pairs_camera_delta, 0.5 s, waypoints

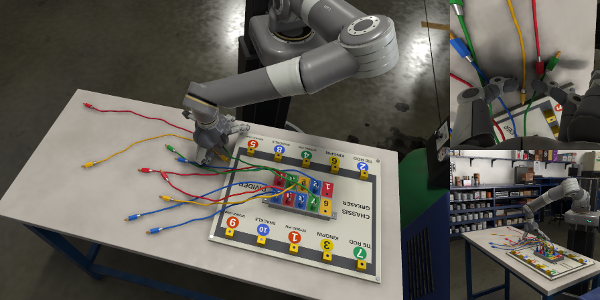R -30 3 1099, 10 47 88, 64 -70 31, 22, tips 0 -24 158, 30 124 157, 0 22 160, -30 124 157. Base. Camera 919, 0 -56 -83

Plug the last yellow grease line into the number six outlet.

position x=+21 y=+17 z=-6 rotation rx=-0.2 ry=+0.0 rz=+0.1 thumb thumb_x=+0 thumb_y=+0 thumb_z=+0 index index_x=+0 index_y=+0 index_z=+0 middle middle_x=+0 middle_y=+0 middle_z=+0 ring ring_x=+0 ring_y=+0 ring_z=+0
